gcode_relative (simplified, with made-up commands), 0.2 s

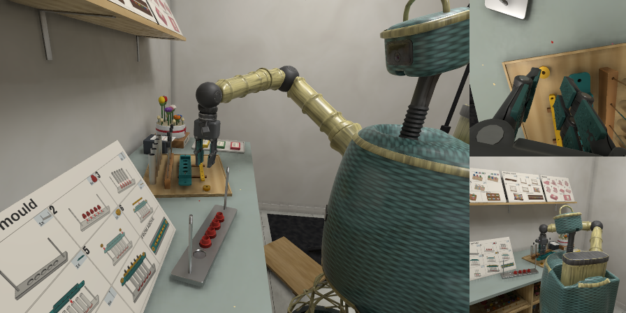R 637 -39 135, 1 1 -100, 100 7 1, 32. Base. Camera 282 745 474, 28 -89 -35, -94 -33 8

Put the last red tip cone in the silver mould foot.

G91 G1 X15.5 Y-43.7 Z5.9
